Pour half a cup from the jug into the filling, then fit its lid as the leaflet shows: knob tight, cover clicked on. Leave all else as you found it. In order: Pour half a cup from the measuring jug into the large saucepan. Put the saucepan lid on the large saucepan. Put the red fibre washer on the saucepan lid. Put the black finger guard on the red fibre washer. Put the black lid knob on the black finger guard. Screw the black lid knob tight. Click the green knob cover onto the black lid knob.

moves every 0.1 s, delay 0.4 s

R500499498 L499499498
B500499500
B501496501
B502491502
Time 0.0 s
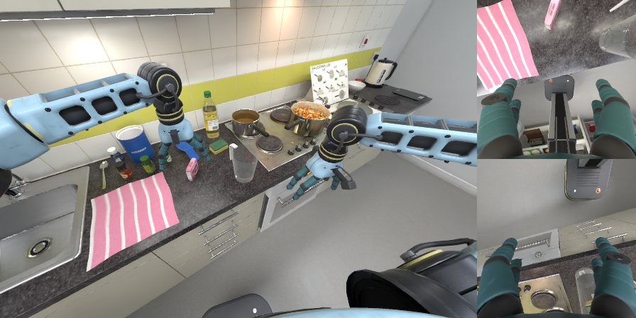C545 R558600324500600500403500474112t519434631i519566631m481566631r481434631e618534277 L460583339500600500597500526112t519566631i519434631m481434631r481566631e412532279

B504486503
L502500500 B505482503
B506478504
B507474505
B509469506
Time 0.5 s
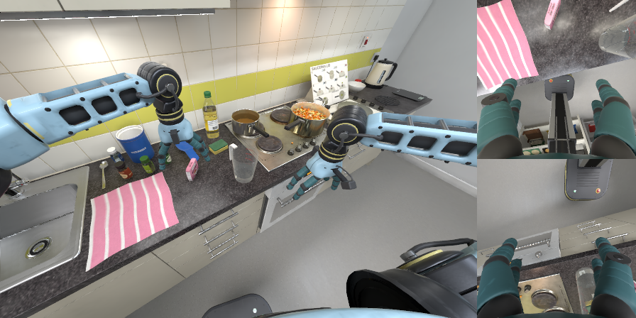C545 R559600324500600500403500474112t519434631i519566631m481566631r481434631e618534277 L460583339500600500597500526112t519566631i519434631m481434631r481566631e413532279

B510465507
B510462508
B511458508
B512454509
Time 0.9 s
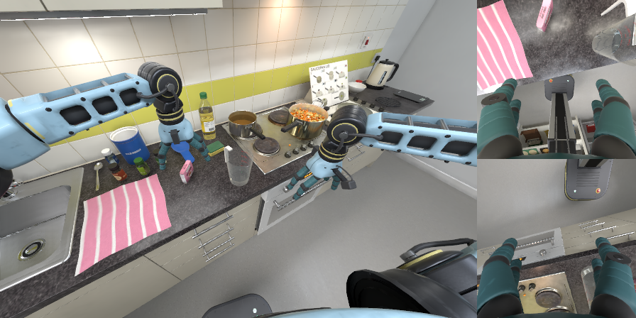C545 R558600324500600500403500474112t519434631i519566631m481566631r481434631e618534277 L460583339500600500597500526112t519566631i519434631m481434631r481566631e413532279

B514451510
B514449510
B515446510
B516443511
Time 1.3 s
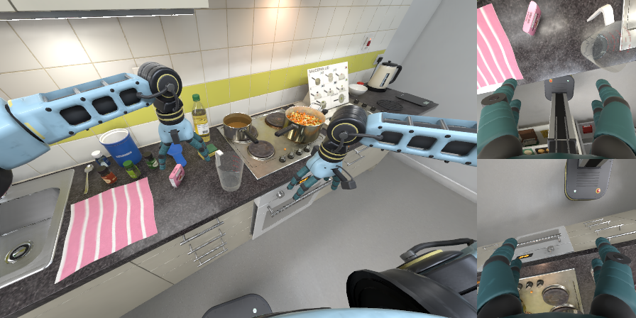C545 R558600324500600500403500474112t519434631i519566631m481566631r481434631e618534277 L460583339500600500597500526112t519566631i519434631m481434631r481566631e413532279

B517440512
B517438513
B517437513
B518435513
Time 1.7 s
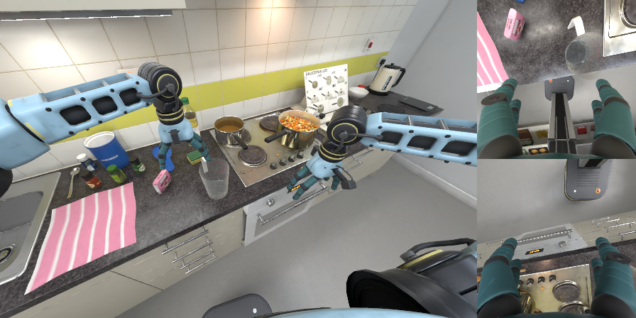C545 R558600324500600500403500474112t519434631i519566631m481566631r481434631e618534277 L460583339500600500597500526112t519566631i519434631m481434631r481566631e413532279

B519434513
B519433513
B519433513
B519432513
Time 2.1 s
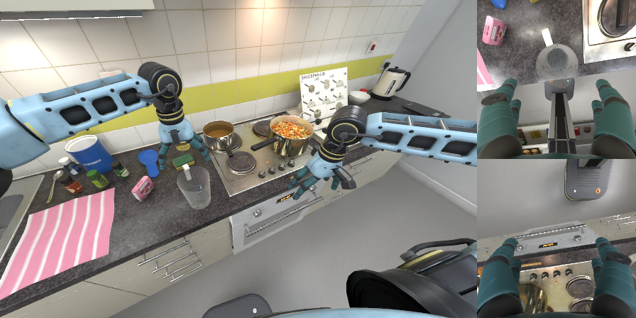C545 R558600324500600500403500474112t519434631i519566631m481566631r481434631e618534277 L460583339500600500597500526112t519566631i519434631m481434631r481566631e412532279

B519433513
B518433513
B518434513
B518434513
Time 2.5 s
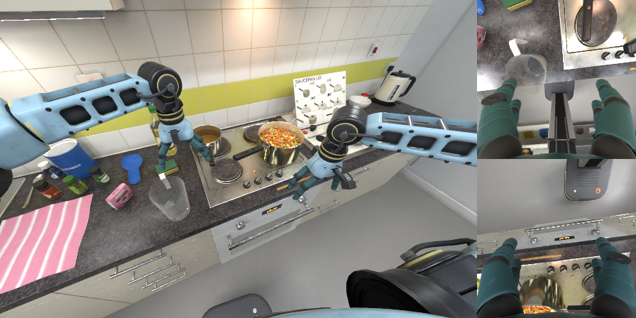C545 R558600324500600500403500474112t519434631i519566631m481566631r481434631e618534277 L460583339500600500597500526112t519566631i519434631m481434631r481566631e412532279

B518436513
B518437513
B517439512
B516441511
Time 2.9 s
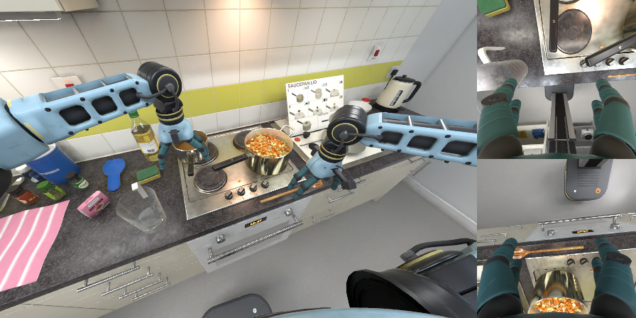C545 R558600324500600500403500474112t519434631i519566631m481566631r481434631e618534277 L460583339500600500597500526112t519566631i519434631m481434631r481566631e412532279

R499499498 B515444511
B515447511
B514449510
B513452509
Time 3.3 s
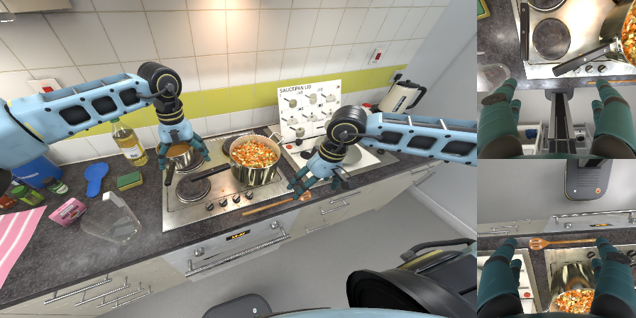C545 R558600324500600500403500474112t519434631i519566631m481566631r481434631e617534277 L460583339500600500597500526112t519566631i519434631m481434631r481566631e412532279

B512456509
B511460508
B510463507
B509466507
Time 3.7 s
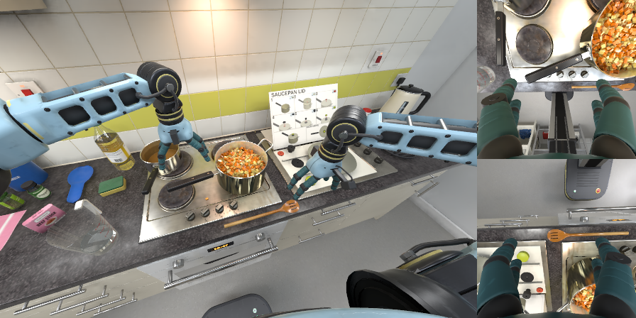C545 R558600324500600500403500474112t519434631i519566631m481566631r481434631e617534277 L460583339500600500597500526112t519566631i519434631m481434631r481566631e412532279

B508471506
B507475505
B506480504
B505484503
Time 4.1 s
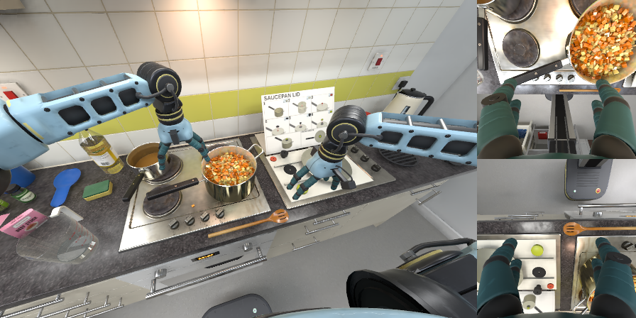C545 R558600324500600500403500474112t519434631i519566631m481566631r481434631e617534277 L460583338500600500597500526112t519566631i519434631m481434631r481566631e411532278

B503488502
B502492501
hold
hold
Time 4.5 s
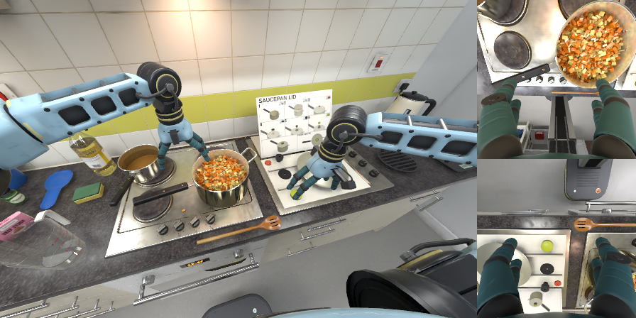C545 R558600324500600500403500474112t519434631i519566631m481566631r481434631e617534277 L460583338500600500597500526112t519566631i519434631m481434631r481566631e411532278

hold
hold
Lt500505498i500495498m500495498r500505498
Lt500515492i500485492m500485492r500515492
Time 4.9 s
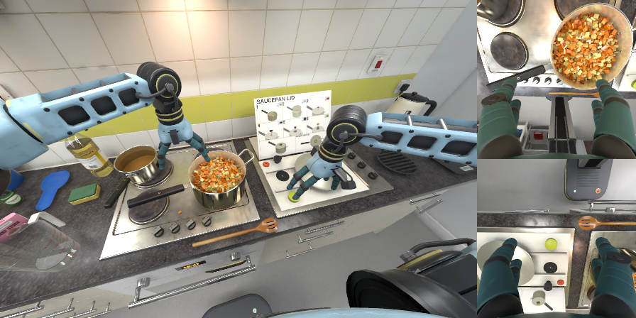C545 R558600324500600500403500474112t519434631i519566631m481566631r481434631e617534277 L460583338500600500597500526112t519566631i519434631m481434631r481566631e411532278

Lt500523486i500477486m500477486r500523486
Lt500522484i500477484m500477484r500523484
Lt500514489i500484488m500484488r500516488
hold
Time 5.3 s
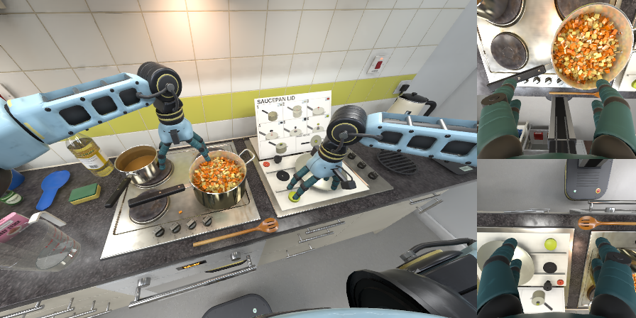C545 R558600324500600500403500474112t519434631i519566631m481566631r481434631e618534277 L460583339500600500597500526112t519567631i519433631m481433631r481567631e413532279

hold
hold
L489500493
L477501488500499500500
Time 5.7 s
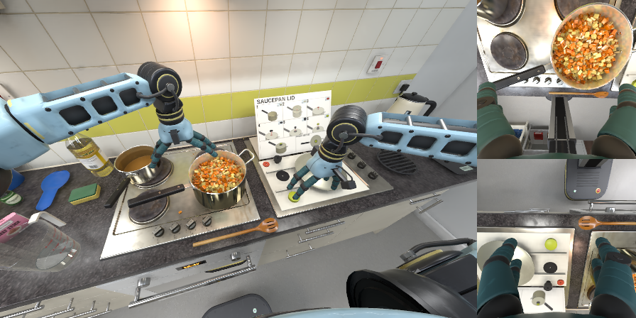C545 R558600324500600500403500474112t519434631i519566631m481566631r481434631e618534277 L460583339500600500597500526112t519592615i519409616m481409616r481591616e412532279

L460501480500498500500
L446502474500497500500
L436502468500497500500
L430503465500496500500
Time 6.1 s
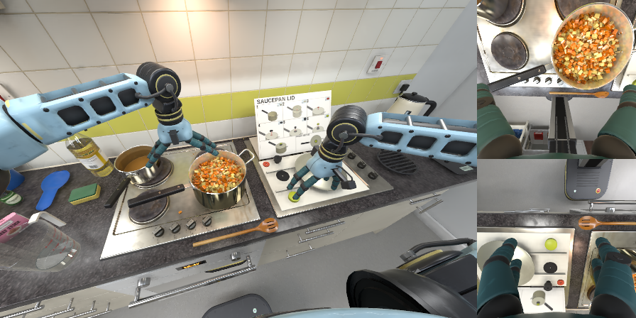C545 R558600324500600500403500474112t519434631i519566631m481566631r481434631e617534277 L459583338500600500597500526112t519594613i519405613m481405613r481595613e411532278

L428503464499496500500
L427503464499496500500
L427503464499496500500e465509448
L426504464e470509447
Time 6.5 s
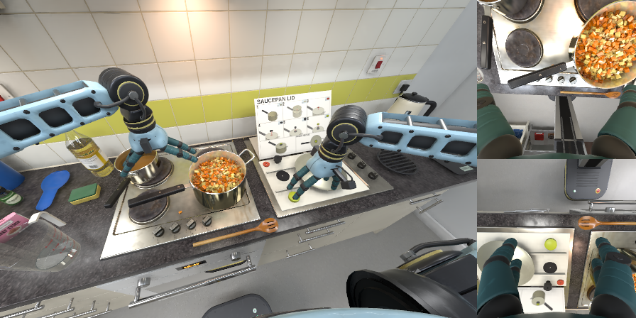C545 R558600324500600500403500474112t519434631i519566631m481566631r481434631e618534277 L442584330500600501596500529112t519594613i519405613m481405613r481595613e399533270

L427504464499497501500
L427503464499496501500
L427503464499496501500
L427503464499496501500
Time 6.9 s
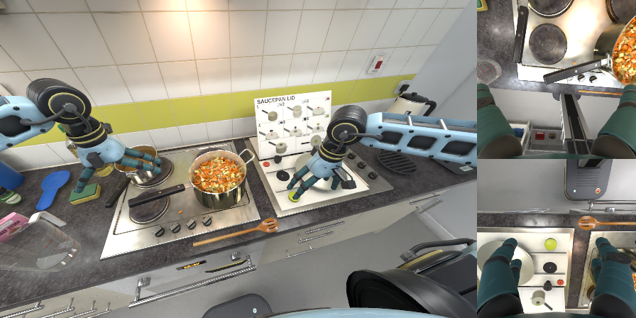C545 R558600324500600500403500474112t519434631i519566631m481566631r481434631e618534277 L419585319501600501594499533112t519594613i519405613m481405613r481595613e384536253

L426504464499496501500
L427504464499496501500
L427507464
L429511464500497501500
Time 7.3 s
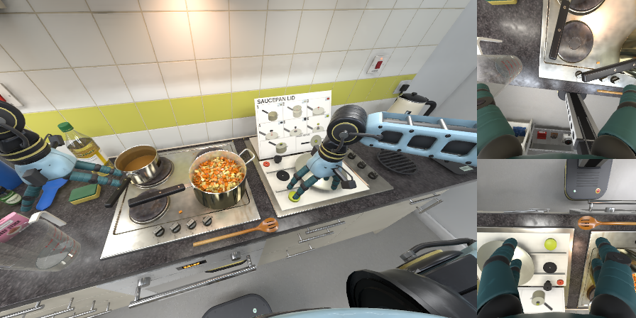C545 R558600324500600500403500474112t519434631i519566631m481566631r481434631e618534277 L396586308501600501593499537112t519594613i519405613m481405613r481595613e377540236

L434517467
L442522471500498501500
L456522477
L469519484499499501500
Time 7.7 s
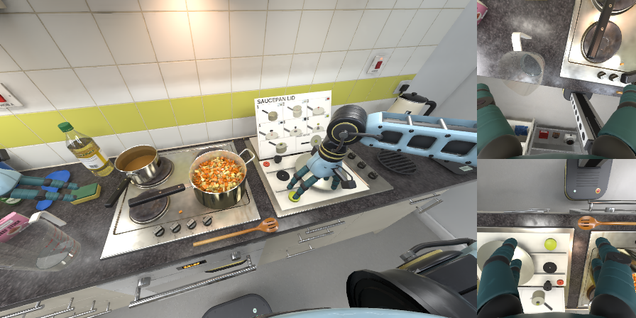C545 R558600324500600500403500474112t519434631i519566631m481566631r481434631e618534277 L372588297501600500592499540112t519594613i519405613m481405613r481595613e375545223

L483512491
L492506495
hold
hold
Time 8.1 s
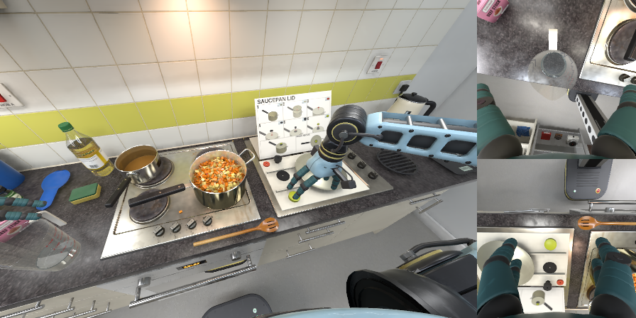C545 R558599324500600500403500474112t519434631i519566631m481566631r481434631e618534277 L354594289501600501591499542112t519594613i519405613m481405613r481595613e375548216

hold
hold
hold
L501499499
L502499499
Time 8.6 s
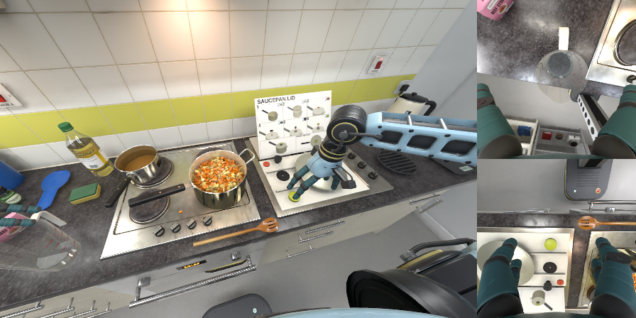C545 R558600324500600500403500474112t519434631i519566631m481566631r481434631e618534277 L351597287500600500591500542112t519594613i519405613m481405613r481595613e374549215

hold
hold
L501499499
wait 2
L502510501t500494504i500506504m500506504r500494504
L504521503501501500500
L505532505t500494504
L505537506t500494504i500506504m500506504r500494504
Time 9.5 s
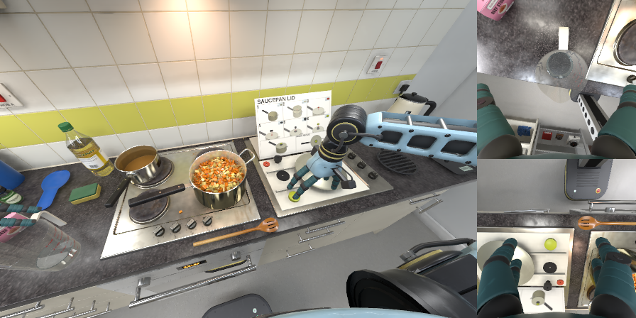C545 R558599324500600500403500474112t519434631i519566631m481566631r481434631e618534277 L351597287500600500591500542112t519594613i519405613m481405613r481595613e375549215

L504537504500501500500t500494503i500506503m500506503r500494503
L503534502t500495503i500506503m500506503r500494503
L503529500t500496503i500505503m500505503r500495503
L502524499t500495504i500506504m500506504r500494504
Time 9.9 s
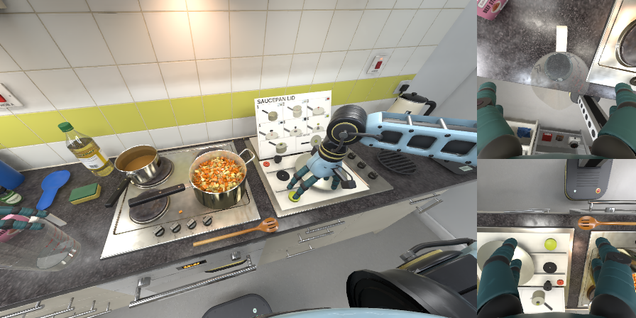C545 R558599324500600500403500474112t519434631i519566631m481566631r481434631e618534277 L352604289500600500591500542112t519586619i519412618m481412618r481588618e374550215

L501516499t500494504i500506504m500506504r500494504
Lt500493504
Lt500493504i500505503m500505503r500495503
Li500504503m500504503r500496503
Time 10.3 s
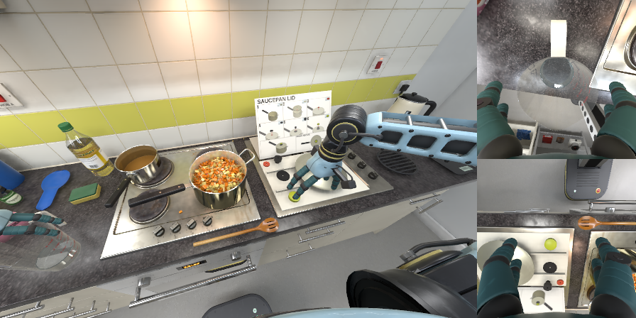C545 R558599324500600500403500474112t519434631i519566631m481566631r481434631e618534277 L353615290500600499591500541112t519580623i519419621m481419621r481581621e374551216

Lt500495503i500504503m500504503r500496503
Lt500501500i500504503m500504503r500496503
Lt500502499i500505503m500505503r500495503
Li500505503m500505503r500495503
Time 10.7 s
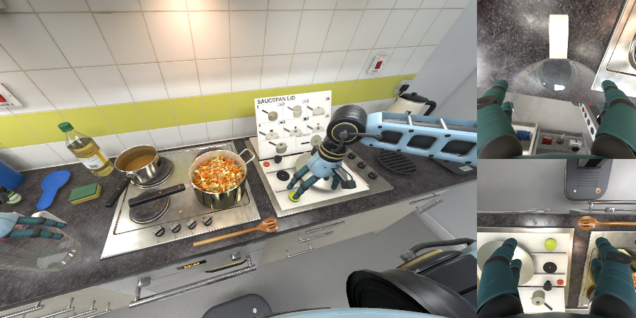C545 R558599324500600500403500474112t519434631i519566631m481566631r481434631e618534277 L353618290500600500591500541112t519572628i519425625m481425625r481575625e374552217

Li500501500m500501500r500498501
Lt500486506i500518506m500518506r500482506
Lt500472507i500538507m500538507r500461507
L501500499t500463506i500554504m500554504r500445504
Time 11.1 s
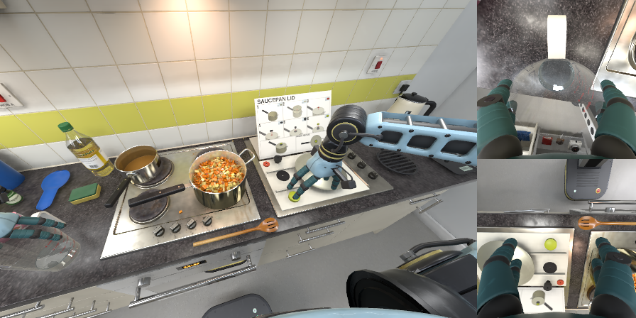C545 R558600324500600500403500474112t519434631i519566631m481566631r481434631e618534277 L353618290500600500591500541112t519572628i519429629m481429628r481571629e374552217

Li500553503m500553503
hold
hold
L501491499
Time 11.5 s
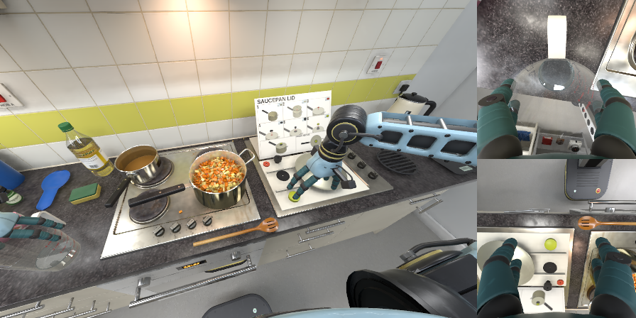C545 R558600324500600500403500474112t519434631i519566631m481566631r481434631e618534277 L353617290500600500591500541112t519566630i519433630m481433630r481566630e374552217

L502479500501500500500
L504462501
L506450502e501491500
L508438503e501489504
L510433506e501486509
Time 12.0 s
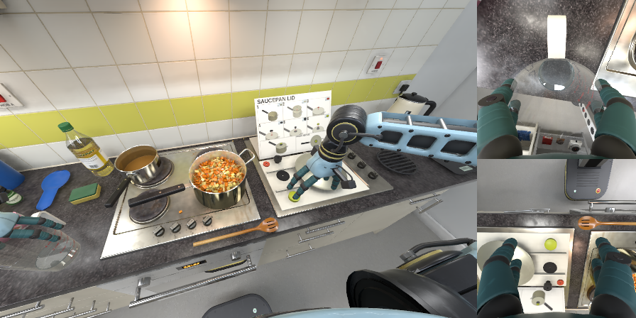C545 R558600324500600500403500474112t519434631i519566631m481566631r481434631e618534277 L353617290500600500591500541112t519564630i519434630m481434630r481565630e374551217

L517433511500501500500e500486515
L525438517501502501500e501483518
L537449525502502501500e501485524
L546460531502502501500e503482527
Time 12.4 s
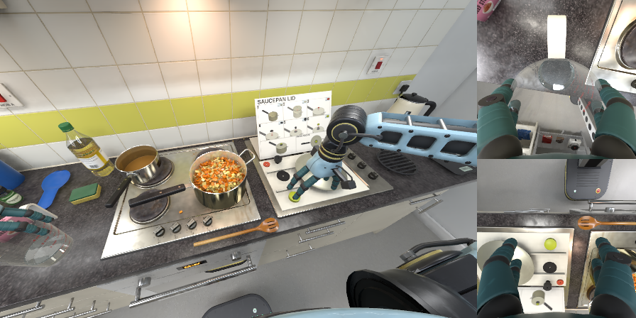C545 R558600324500600500403500474112t519434631i519566631m481566631r481434631e618534277 L354604290500600501591500541112t519564630i519434630m481434630r481565630e375550216

L553472536503503501500e504484531
L555481539503503501500
L557486540504503501500
L557488539504503501500
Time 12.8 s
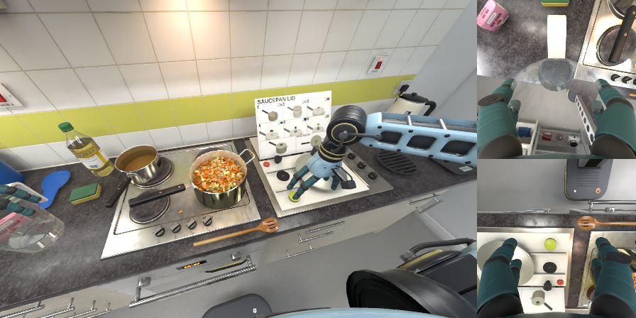C545 R558600324500600500403500474112t519434631i519566631m481566631r481434631e618534277 L361584295499600502592500540112t519564630i519434630m481434630r481565630e375545220

L558488539504503501500
L558488539505503501500t499470505
L558489540505503501500
L558491540506503501500
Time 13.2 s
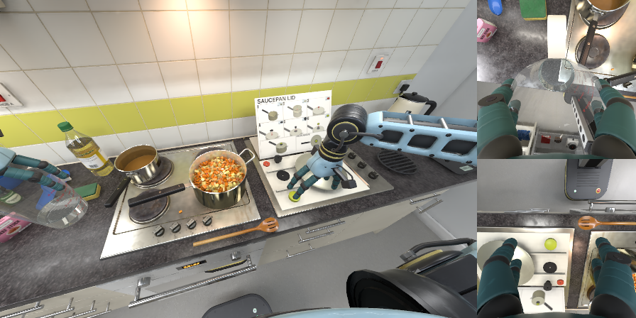C545 R558599324500600500403500474112t519434631i519566631m481566631r481434631e618534277 L378576308498600505593500537112t519564630i519434630m481434630r481565630e376540230

L558493540507503502500
L558495539508502502500e524488539
L557497539510502503500e526488537
L557499539511501503500
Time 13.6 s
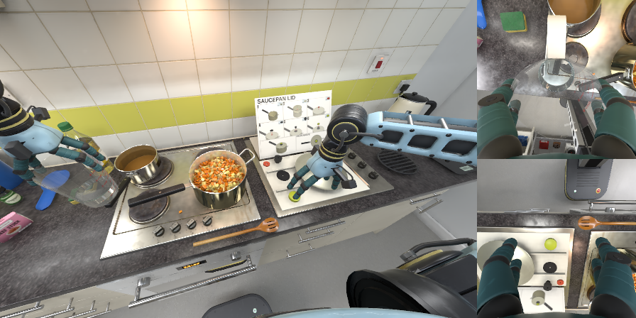C545 R558599324500600500403500474112t519434631i519566631m481566631r481434631e618534277 L396573321496600509594500534112t519564630i519434630m481434630r481565630e380535243

L557502539512501504500
L557504539514501504500
L557506539515501504500
L557506539515500504500
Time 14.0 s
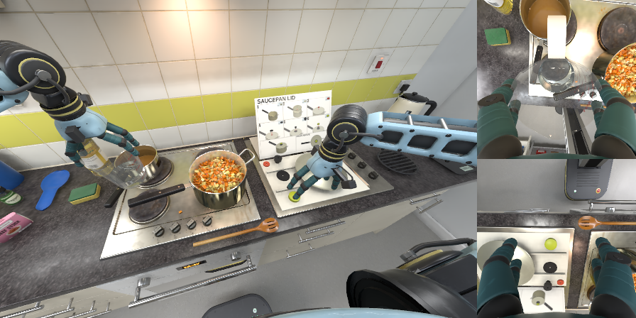C545 R558599324500600500403500474112t519434631i519566631m481566631r481434631e618534277 L414572334494598516595500532112t519564630i519434630m481434630r481565630e387532256

L557507539516500504500
L557507539516500504500
L557508539516501505500
L556507538516501505500m501553503r501449503
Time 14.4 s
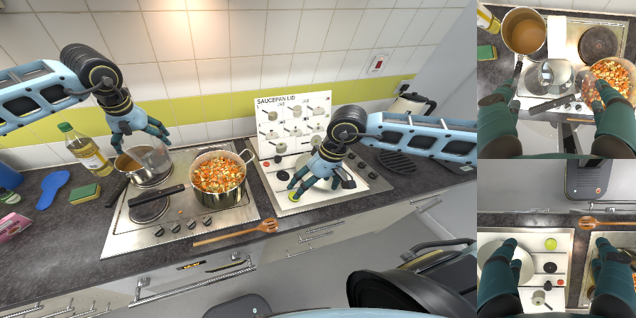C545 R558600324500600500403500474112t519434631i519566631m481566631r481434631e618534277 L432573348490595529595501531112t519564630i519434630m481434630r481565630e397530267

L556507538517500505500
L554508536517500505500
L546509530518500505500
L535510521519501505500t499471505i501553503m501553503r501449503
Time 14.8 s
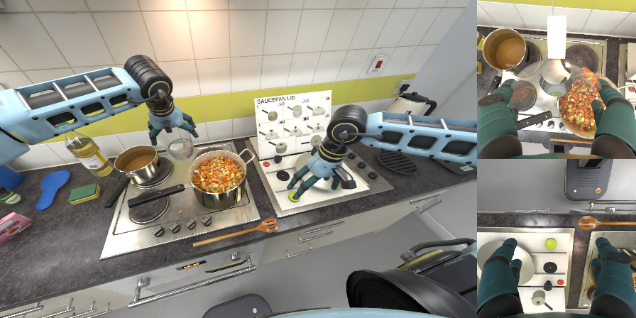C545 R558600324500600500403500474112t519434631i519566631m481566631r481434631e618534277 L451576361485589543595501531112t519564630i519434630m481434630r481565630e411530277

L521511509520501506500e515503504
L510511500519501506500e504500501
L503509495518501505500e499498500
L501508494515501504500
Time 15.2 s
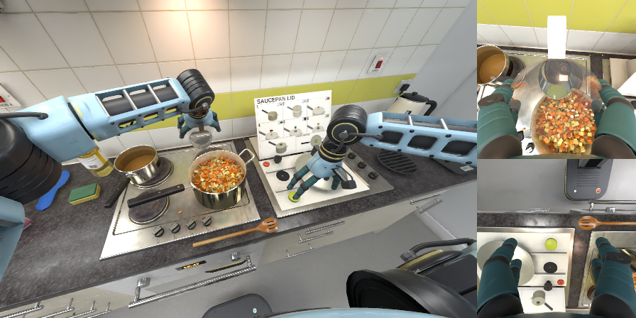C545 R558600324500600500403500474112t519434631i519566631m481566631r481434631e617534276 L468579374480580557595501532112t519564630i519434630m481434630r481565630e428533284

L501506494512500503500
L501504495509500503500
hold
hold
